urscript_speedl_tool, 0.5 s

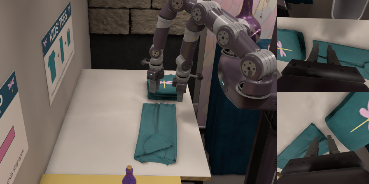R 103 872 1592, 0 100 -1, 56 0 83, 32. L 229 867 1500, 1 98 21, -15 21 -97, 29. Base. Camera 967, 1 49 87, 100 -2 0

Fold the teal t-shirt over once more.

speedl(in_tool([0.009, -0.005, 0.005, -0.01, -0.01, 0.00]), a=5) # right
rq_move(168) # right
speedl(in_tool([-0.011, 0.001, 0.003, 0.00, 0.01, 0.00]), a=5) # left
rq_move(176) # left
set_base([-0.006, 0.000, 0.000])
